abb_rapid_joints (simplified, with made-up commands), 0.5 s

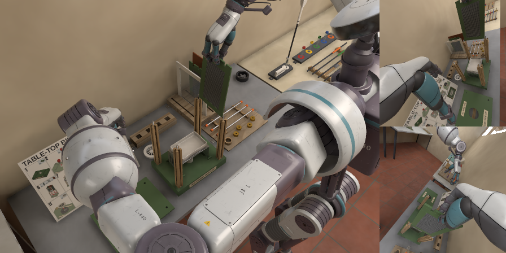R joints 109 37 -82 124 102 -60 -1, 449 78 536, 6 0 -100, 2 100 1, 0, tips 22 47 153, 30 67 155, 6 68 154. L joints 56 105 -52 115 121 -53 -41, 458 519 427, 0 0 -100, -71 71 0, 119, tips 22 14 152, 30 -130 154, 6 -130 154. Torso joints 562. Base. Camera -192 769 1241, 50 -43 -75, -66 -75 0
T_ROB_R: MoveAbsJ [108.5,37.5,-82.0,123.9,102.1,-59.8,-1.4], v10, fine, tool0;
T_ROB_R: g_MoveTo 0.0;
T_ROB_R: Set_thumb [22.0,47.1,153.1];
T_ROB_R: Set_index [30.2,67.3,154.8];
T_ROB_R: Set_middle [6.5,67.7,154.2];
T_ROB_L: MoveAbsJ [55.7,104.7,-51.6,114.8,121.3,-52.7,-41.0], v10, fine, tool0;
T_ROB_L: g_MoveTo 119.0;
T_ROB_L: Set_thumb [21.5,13.6,151.9];
T_ROB_L: Set_index [29.9,-129.6,153.6];
T_ROB_L: Set_middle [5.8,-130.2,154.5];
Set_torso [561.7];
Set_base [0.0,0.0,0.0];

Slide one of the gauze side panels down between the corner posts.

T_ROB_R: MoveAbsJ [108.3,37.5,-82.1,124.0,101.9,-59.6,-1.4], v10, fine, tool0;
T_ROB_R: Set_thumb [25.6,69.8,144.8];
T_ROB_R: Set_index [29.1,50.8,147.9];
T_ROB_R: Set_middle [6.7,59.7,150.4];
Set_base [-0.1,0.1,0.0];
